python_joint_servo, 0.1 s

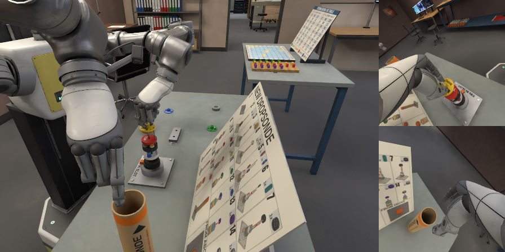R joints 125 67 -124 76 -86 70 -107, 711 -384 313, 0 0 -100, 70 -71 0, 48, tips 11 7 134, 16 95 135, 7 47 80, -11 43 71. L joints 92 39 -69 101 119 -62 -22, 543 -73 205, -13 3 -99, 19 98 0, 2, tips 17 -39 134, 18 -65 135, 7 -48 68, -11 -47 60. Torso joints 596. Base. Camera 933 -574 566, -37 77 -52, 90 43 -1
right.servo_j([2.185, 1.165, -2.167, 1.326, -1.507, 1.216, -1.871])
right.gripper.move(0.048)
right.move_thumb(0.011, 0.007, 0.134)
right.move_index(0.016, 0.095, 0.135)
right.move_middle(0.007, 0.047, 0.080)
right.move_ring(-0.011, 0.043, 0.071)
left.servo_j([1.606, 0.687, -1.206, 1.759, 2.082, -1.078, -0.385])
left.gripper.move(0.002)
left.move_thumb(0.017, -0.039, 0.134)
left.move_index(0.018, -0.065, 0.135)
left.move_middle(0.007, -0.048, 0.068)
left.move_ring(-0.011, -0.047, 0.060)
torso.move(0.596)
base.move(0.000, 0.000, 0.000)

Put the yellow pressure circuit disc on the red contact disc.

right.move_middle(0.006, 0.047, 0.080)
left.servo_j([1.598, 0.684, -1.210, 1.761, 2.074, -1.072, -0.386])
left.gripper.move(0.000)
left.move_thumb(0.017, -0.048, 0.130)
left.move_index(0.019, -0.055, 0.132)
left.move_ring(-0.011, -0.046, 0.061)
